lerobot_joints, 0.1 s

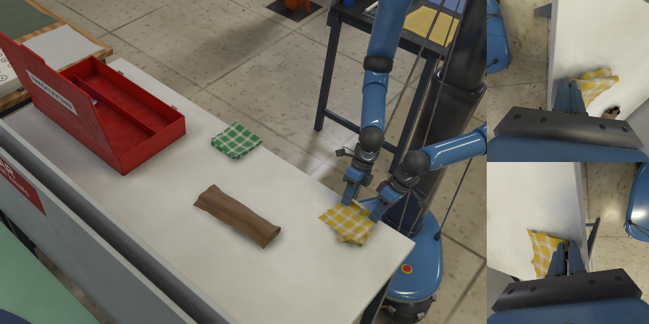R joints -31 -9 95 -10 -63 -57, 422 -49 22, 41 7 -91, -91 -1 -41, 10. L joints -27 -11 97 -4 -60 -63, 420 54 27, 41 -15 -90, 91 0 41, 4. Torso joints 828. Base. Camera 1457 400 1305, -52 -46 -72, -68 74 3
{"right_j1.pos": -31.2, "right_j2.pos": -9.1, "right_j3.pos": 94.6, "right_j4.pos": -9.9, "right_j5.pos": -62.8, "right_j6.pos": -57.2, "right_grip.pos": 10, "left_j1.pos": -27.4, "left_j2.pos": -11.2, "left_j3.pos": 96.9, "left_j4.pos": -3.8, "left_j5.pos": -60.2, "left_j6.pos": -63.0, "left_grip.pos": 5, "t1.pos": 827.8, "forward.pos": 0.0, "left.pos": 0.0, "turn_left.pos": 0.0}

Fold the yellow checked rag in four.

{"right_j1.pos": -30.2, "right_j2.pos": -7.8, "right_j3.pos": 93.8, "right_j4.pos": -8.8, "right_j5.pos": -64.6, "right_j6.pos": -58.7, "right_grip.pos": 6, "left_j1.pos": -26.6, "left_j2.pos": -9.8, "left_j3.pos": 96.0, "left_j4.pos": -2.8, "left_j5.pos": -62.1, "left_j6.pos": -64.2, "left_grip.pos": 4, "t1.pos": 827.8, "forward.pos": -0.2, "left.pos": 0.1, "turn_left.pos": 0.0}
